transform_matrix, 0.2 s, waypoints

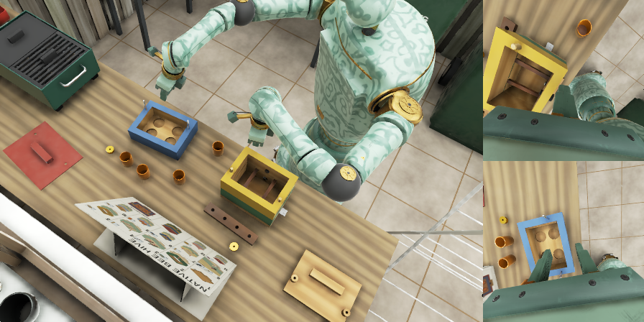R 699 -143 180, 19 -18 -97, -68 -73 0, 46. L 471 127 184, 1 -1 -100, -52 -85 0, 0. Base. Camera 754 658 1175, -19 -43 -88, -95 30 7
right matrix: 0.710 -0.678 0.189 0.699 -0.655 -0.735 -0.177 -0.143 0.259 0.002 -0.966 0.180; gripper: 0.046
left matrix: 0.851 -0.525 0.011 0.471 -0.525 -0.851 -0.007 0.127 0.013 0.000 -1.000 0.184; gripper: 0.000
base: 0.000 0.000 0.000

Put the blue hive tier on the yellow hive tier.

right matrix: 0.710 -0.678 0.189 0.699 -0.655 -0.735 -0.177 -0.143 0.259 0.002 -0.966 0.179
left matrix: 0.687 -0.727 0.003 0.452 -0.727 -0.687 -0.002 0.116 0.004 0.000 -1.000 0.175
